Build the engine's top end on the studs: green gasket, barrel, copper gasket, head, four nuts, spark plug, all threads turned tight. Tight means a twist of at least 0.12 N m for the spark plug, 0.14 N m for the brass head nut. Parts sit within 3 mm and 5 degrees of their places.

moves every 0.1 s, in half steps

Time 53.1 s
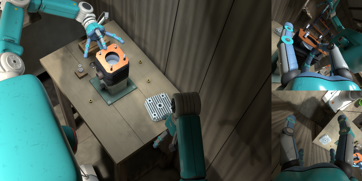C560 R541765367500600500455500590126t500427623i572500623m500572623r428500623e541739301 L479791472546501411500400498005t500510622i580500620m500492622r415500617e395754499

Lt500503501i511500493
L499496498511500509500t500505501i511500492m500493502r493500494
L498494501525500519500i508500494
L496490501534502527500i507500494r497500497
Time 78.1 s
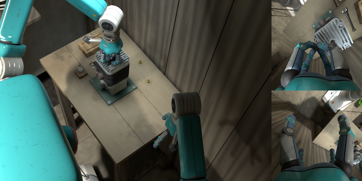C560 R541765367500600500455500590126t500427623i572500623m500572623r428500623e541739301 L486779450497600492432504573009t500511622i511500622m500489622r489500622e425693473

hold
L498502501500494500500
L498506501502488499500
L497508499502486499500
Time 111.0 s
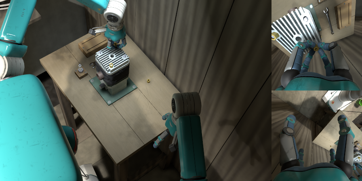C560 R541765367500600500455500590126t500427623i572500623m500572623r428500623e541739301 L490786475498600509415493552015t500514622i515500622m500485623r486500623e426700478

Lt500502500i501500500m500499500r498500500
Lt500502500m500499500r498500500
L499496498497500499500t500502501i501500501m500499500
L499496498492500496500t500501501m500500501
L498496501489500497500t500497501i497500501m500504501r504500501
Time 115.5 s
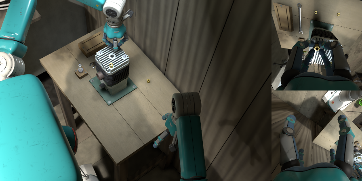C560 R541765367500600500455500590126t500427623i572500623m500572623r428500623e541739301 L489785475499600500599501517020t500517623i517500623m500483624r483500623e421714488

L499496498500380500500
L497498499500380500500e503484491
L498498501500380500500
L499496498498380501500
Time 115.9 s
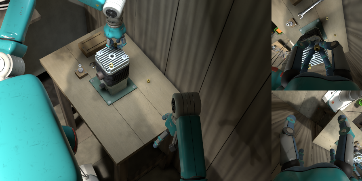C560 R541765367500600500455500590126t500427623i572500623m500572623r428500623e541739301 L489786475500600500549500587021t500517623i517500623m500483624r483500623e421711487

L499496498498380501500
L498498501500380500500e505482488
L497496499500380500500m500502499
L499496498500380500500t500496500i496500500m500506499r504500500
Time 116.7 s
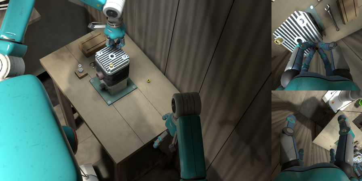C560 R541765367500600500455500590126t500427623i572500623m500572623r428500623e541739301 L490785475500600500432500574013t500513623i513500623m500487624r487500623e422707484

L498498501502618499500t500493495i488500493m500514492r512500493
L499498498502620499500t500489493i482500488m500520488r518500488
L497496499500620500500t500490494i483500489m500518489r517500489
L497496499500620500500t500491495i484500490m500517490r516500490e496512508
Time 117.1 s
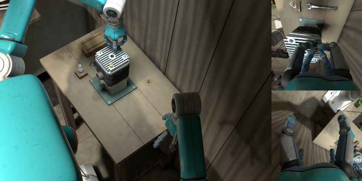C560 R541765367500600500455500590126t500427623i572500623m500572623r428500623e541739301 L490786475500600500514501599008t500511621i511500622m500489622r489500622e421710486

L497496499502620499500
L497494499502620499500i485500491
L497494499499620498500
L497494499499620498500e497510505
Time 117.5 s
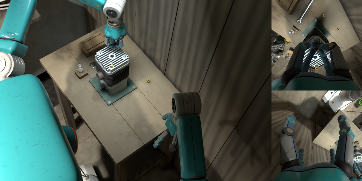C560 R541765367500600500455500590126t500427623i572500623m500572623r428500623e541739301 L490786475500600500586501551008t500511621i511500622m500489622r489500622e421713488

L497494499502620499500
L497494499502620499500
L497494499500622500500
L497494499500622500500e497508505
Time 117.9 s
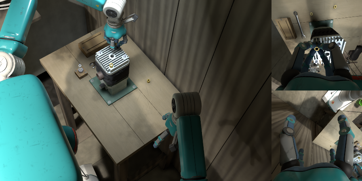C560 R541765367500600500455500590126t500427623i572500623m500572623r428500623e541739301 L490786475499600500593501464008t500511621i511500622m500489622r489500622e421716489

L497494499501620497500
L497494499501620497500
L497494499500620500500
L497494499500620500500e499506503
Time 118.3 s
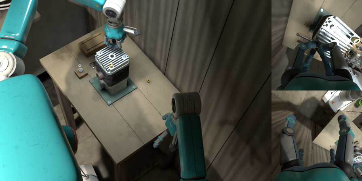C560 R541765367500600500455500590126t500427623i572500623m500572623r428500623e541739301 L490786475500600500531500405008t500511621i511500622m500489622r489500622e420719490

L497494499502620499500
L497494499502620499500
L497494499500620500500i485501491m500516490r515501491
L497494499500620500500t500496498i493501496m500508496r507501496e497506503
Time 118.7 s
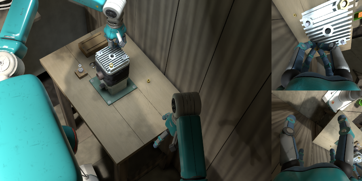C560 R541765367500600500455500590126t500427623i572500623m500572623r428500623e541739301 L490786475500600500445500417008t500511621i511500622m500489622r489500622e420721491

L497494499501620497500t500501500i501500500m500500501r499500500
L497494499501590497500t500502500i501500500m500498500r498500500
L497496499500542500500t500502500i502500500m500498500r498500500
Lm500499499
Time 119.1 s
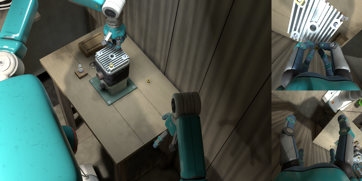C560 R541765367500600500455500590126t500427623i572500623m500572623r428500623e541739301 L490785475501600500406501465013t500513622i514500623m500487623r486500622e420722492

hold
hold
L498496501500468500500
L498496501500420500500e501488496
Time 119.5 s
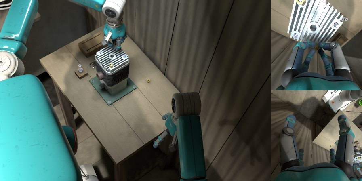C560 R541765367500600500455500590126t500427623i572500623m500572623r428500623e541739301 L490785475500600500410500457014t500514622i514500622m500487622r486500622e420722492

L497498499498390501500
L497498497498382501500
L497498499498380501500
L500496500500380500500e501488496
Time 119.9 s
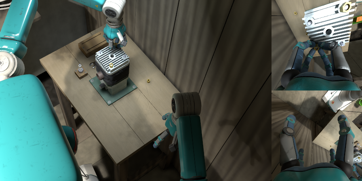C560 R541765367500600500455500590126t500427623i572500623m500572623r428500623e541739301 L490786475500600500473500404014t500514622i514500622m500486622r486500622e420720491

L498496501500380500500
L497496499500380500500i501500500m500499500r499500500
L497498499498380501500e500486494
L499498498497380499500
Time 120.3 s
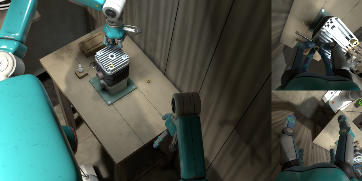C560 R541765367500600500455500590126t500427623i572500623m500572623r428500623e541739301 L490785475500600500558500419015t500514622i515500622m500486622r485500622e420717490

L499496498500380500500m500499500
L497496499500380500500t500501500i501500500m500499500r499500500
L498498501500380500500t500502501m500498501r499500501e502486493
L497498499498380501500i501500501r498500501
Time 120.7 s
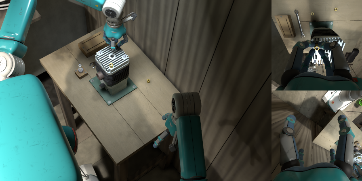C560 R541765367500600500455500590126t500427623i572500623m500572623r428500623e541739301 L490785475500600500600500494017t500515622i515500622m500485622r485500622e420715489

L499496498498380501500t500502501i501500501
L498498501500378500500m500499500e502484493
L498498501500380500500i501500500
L497496499499380498500
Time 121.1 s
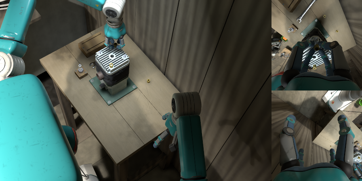C560 R541765367500600500455500590126t500427623i572500623m500572623r428500623e541739301 L490785475500600500567500574020t500517623i517500623m500483623r483500623e421712487

L497496499498380501500
L499498498498380501500e505482488
L499498498500380500500
L499496498500380500500i499500500r501500500
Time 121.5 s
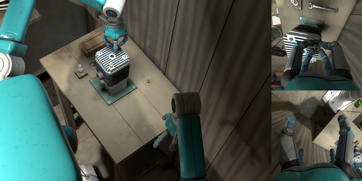C560 R541765367500600500455500590126t500427623i572500623m500572623r428500623e541739301 L490786475500600500484500599020t500517623i517500623m500483623r483500623e422709485

L497496499498378501500t500495500i495500500m500505500r505500500
L498496501498380501500e504480486
L498498501500442500500t500495500i495500500r505500500
L499496498502538499500t500498499i496500498m500504498r504500498
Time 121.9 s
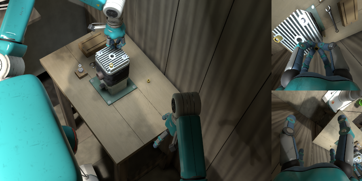C560 R541765367500600500455500590126t500427623i572500623m500572623r428500623e541739301 L490785475500600500422500563012t500512623i514500623m500487623r487500624e422705483

L497498499500600500500t500494497i490500495m500510495r510500495
L498498501500618500500t500489494i484500491m500516491r517500490
L497498499502620499500t500488493i483500490m500517490r518500489
L497496499502620499500m500517490r518500489e496512508
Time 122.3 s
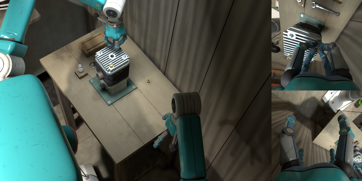C560 R541765367500600500455500590126t500427623i572500623m500572623r428500623e541739301 L490786475500600500492500600008t500511622i511500622m500489622r489500622e421710486

L497496499502620499500
L497496499502622499500
L497496499500622500500
L497496499500620500500e498510507
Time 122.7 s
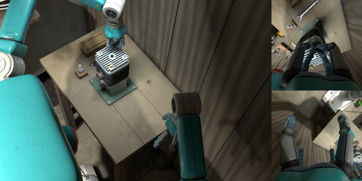C560 R541765367500600500455500590126t500427623i572500623m500572623r428500623e541739301 L490786475500600500573500568008t500511622i511500622m500489622r489500622e421713488

L497496499502620499500
L497496499502620499500
L497496499502620499500
L497496499500620500500e497506503
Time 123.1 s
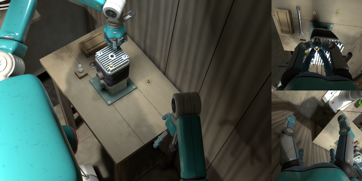C560 R541765367500600500455500590126t500427623i572500623m500572623r428500623e541739301 L490786475500600500599500486008t500511622i511500622m500489622r489500622e420716489

L497496499500620500500
L497496499502620499500
L497496499502620499500
L497496499502620499500e499510504
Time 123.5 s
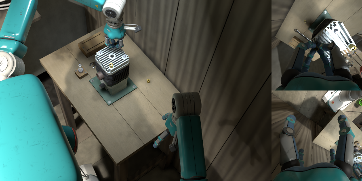C560 R541765367500600500455500590126t500427623i572500623m500572623r428500623e541739301 L490786475500600500551500414008t500511622i511500622m500489622r489500622e420718490

L497496499500620500500
L497496499500622500500
L497496499500620500500e499506503
L497496499502620499500i485500491m500516490r516500490
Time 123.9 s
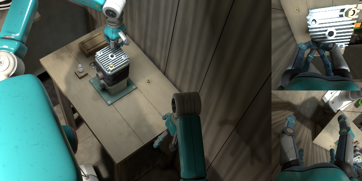C560 R541765367500600500455500590126t500427623i572500623m500572623r428500623e541739301 L490786475500600500465500406008t500511622i511500622m500489622r489500622e420720491

L497496499502620499500t500495497i492500496m500508496r508500496
L497496499502620499500t500501500i501500500m500500501r500500501
L497496499500558500500t500502500i502500500m500499500r498500500
L497498499498462501500t500503500i503500500m500497500r497500500e499494498
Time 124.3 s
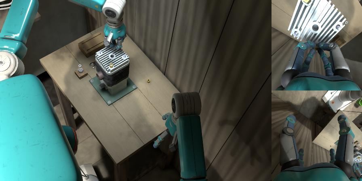C560 R541765367500600500455500590126t500427623i572500623m500572623r428500623e541739301 L490786475500600500412500453011t500512623i513500623m500488623r487500623e420722492

L497498499498400501500t500503500
L497498499500382500500t500502500
L498496501500380500500e501488496
L500496500500380500500
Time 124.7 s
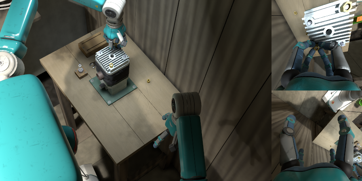C560 R541765367500600500455500590126t500427623i572500623m500572623r428500623e541739301 L489786475500600500473500404016t500515622i515500622m500485623r485500623e420720491

L499496498499380498500t500501500i501500500m500499500r499500500
L497498499497380499500i502500500m500498500r498500500e498486494
L498498501498380501500t500502500
L499496498498380501500t500501501i502500501
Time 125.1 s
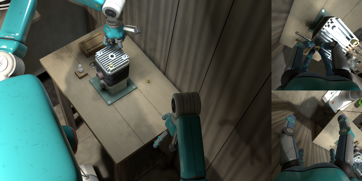C560 R541765367500600500455500590126t500427623i572500623m500572623r428500623e541739301 L490786475500600500558500419018t500516622i516500622m500484623r484500623e420717490

L499498498500380500500t500501501
L497498499500380500500r499500500
L497496499498380501500e502484493
L497496499498380501500m500499501
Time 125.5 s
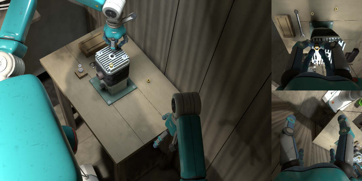C560 R541765367500600500455500590126t500427623i572500623m500572623r428500623e541739301 L490786475500600500600500494020t500517623i517500623m500484623r483500623e420715489

L499496498500378500500
L498498501500378500500
L498498501500380500500e501484491
L497498499498380501500
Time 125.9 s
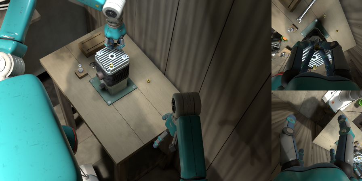C560 R541765367500600500455500590126t500427623i572500623m500572623r428500623e541739301 L490786475500600500566500575021t500517623i517500623m500483624r483500623e421712487

L499496498498380501500
L497496499500380500500
L497496499500380500500e503480489
L497498499500380500500t500499500i499500500m500502500
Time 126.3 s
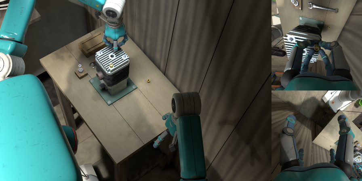C560 R541765367500600500455500590126t500427623i572500623m500572623r428500623e541739301 L489786475500600500483500599021t500517623i517500623m500482624r483500623e421709485

L500498500499380498500t500495500i494500500m500506500r504500501
L500498500497380499500t500495500
L497496499498410501500t500495500i494500500m500505500r505500500e505484488
L497496499500458500500t500497499i496500498m500505498r504500498
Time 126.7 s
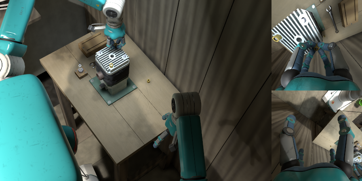C560 R541765367500600500455500590126t500427623i572500623m500572623r428500623e541739301 L490786475500600500417500556012t500512624i513500624m500487624r486500624e422706483

Lt500493496i489500494m500512493r510500494
Lt500489494i484500491m500517490r515500491
Lt500492495i488500493m500513492r512500493
L497496499500530500500t500486491i478500485m500522485r520500487
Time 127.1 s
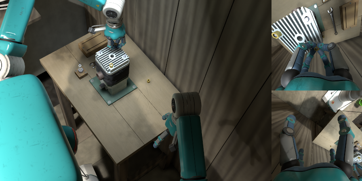C560 R541765367500600500455500590126t500427623i572500623m500572623r428500623e541739301 L490786475500600500415500552009t500511623i511500623m500489623r488500622e422705483

L498496501500574500500t500478484i468500474m500532474r531500476
L498494501502604499500t500476481i466500470m500535469r533500472
L497494499502612499500t500475481i465500469m500536468r534500471
L497494499502612499500t500475480i465500468m500536467r534500470e498512507
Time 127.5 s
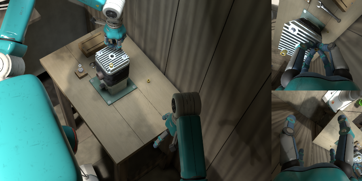C560 R541765367500600500455500590126t500427623i572500623m500572623r428500623e541739301 L490786475500600500466500594007t500510622i510500622m500489622r489500621e421709485

L497494499502612499500i465500467m500537466r534500469
L497494499502612499500
L497494499502612499500
L497494499503612501500e500510506
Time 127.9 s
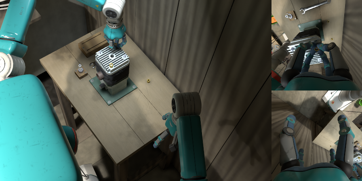C560 R541765367500600500455500590126t500427623i572500623m500572623r428500623e541739301 L490786475500600500547500588007t500510622i510500622m500489622r489500621e421712487

L497494499502612499500
L497494499502612499500
L497492499502614499500e497510505
L497492499502614499500e499506503
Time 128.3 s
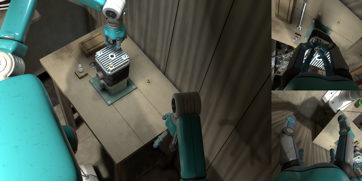C560 R541765367500600500455500590126t500427623i572500623m500572623r428500623e541739301 L490786475500600501597500524007t500510622i510500622m500490622r489500621e421714489

L497494499502612499500e497510505
L497492499502612499500
L497492499500612500500
L497492499500612500500e497506503
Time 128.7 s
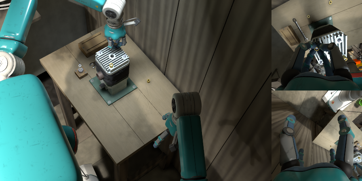C560 R541765367500600500455500590126t500427623i572500623m500572623r428500623e541739301 L490786475500600500583500444007t500510622i510500622m500490622r489500621e420717490

L497492499502612499500e499504503
L497492499502600499500e497506503
L496492499502578499500e497506503
L496492499500562500500e497506503
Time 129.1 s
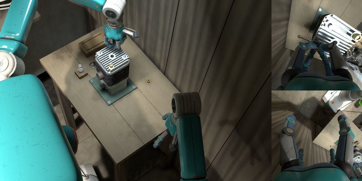C560 R541765367500600500455500590126t500427623i572500623m500572623r428500623e541739301 L490786475500600501526500403007t500510622i510500622m500490622r489500621e420719490

L497492499500558500500e499504503
L497492499500558500500e498500501
L497492499502560499500
L497492499502560499500
